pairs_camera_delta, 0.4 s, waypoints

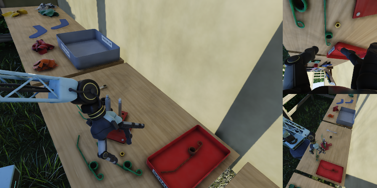R -80 220 666, 40 82 41, 52 -58 63, 72, tips 0 -49 175, 30 122 159, 0 46 178, -30 125 157. Base. Camera 716, 9 -76 -64

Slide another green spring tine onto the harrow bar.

position x=+7 y=+39 z=+23 rotation rx=+0.1 ry=+0.1 rz=+0.0 grip=+1 thumb thumb_x=+0 thumb_y=+1 thumb_z=+0 index index_x=+0 index_y=+3 index_z=-3 middle middle_x=+0 middle_y=-1 middle_z=+0 ring ring_x=+0 ring_y=-1 ring_z=+0 | base forward=+0 left=+0 turn_left=+0.0
